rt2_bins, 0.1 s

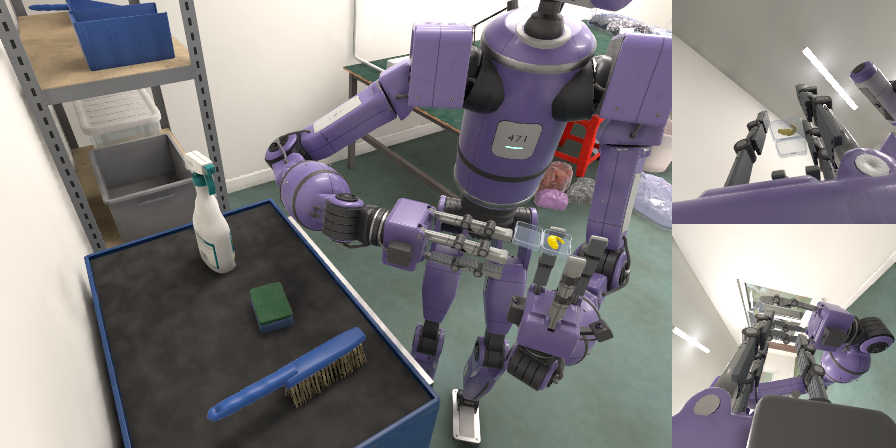R 450 -56 223, 17 99 1, 0 1 -100, 40. L 468 48 261, -1 -3 100, -98 18 0, 46. Camera 1006 -160 680, -77 -20 -61, -25 97 0

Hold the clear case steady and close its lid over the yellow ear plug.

0 129 131 129 128 128 128 176 128 128 128 128 128 128 181
